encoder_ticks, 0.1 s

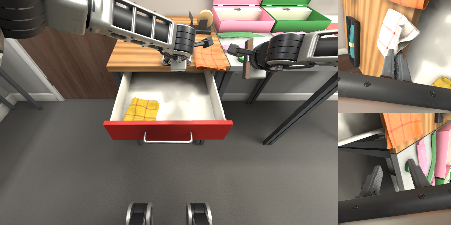R joints 107 52 -124 106 -138 46 -9, 581 -251 858, 74 1 -67, 67 1 74, 51. L joints 104 -1 -123 76 -122 56 8, 617 -27 860, 75 1 -66, -66 -1 -75, 4. Torso joints 306. Base. Head 0 52. Camera 115 0 1172, 62 0 -79, 0 -100 0
3265,2638,634,3259,475,2566,1948,51,3235,2042,647,2914,659,2681,2137,4,306,0,0,2048,2048,2640

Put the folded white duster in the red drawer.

3265,2638,634,3260,475,2566,1948,51,3252,2056,665,2921,707,2687,2092,3,306,0,0,2048,2048,2640
